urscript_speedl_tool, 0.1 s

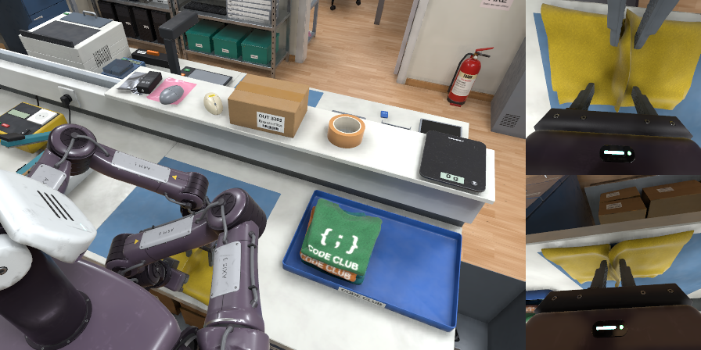R -244 942 513, 21 88 42, -90 0 44, 21. L -198 957 587, -6 99 -12, -91 -1 41, 69. Base. Camera 975, -1 72 70, 100 1 0

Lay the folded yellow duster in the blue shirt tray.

speedl(in_tool([0.000, 0.000, 0.000, 0.00, 0.00, 0.00]), a=5) # right
rq_move(205) # right
speedl(in_tool([0.003, 0.005, 0.003, 0.00, 0.00, 0.00]), a=5) # left
rq_move(169) # left
set_base([0.000, 0.000, 0.00])
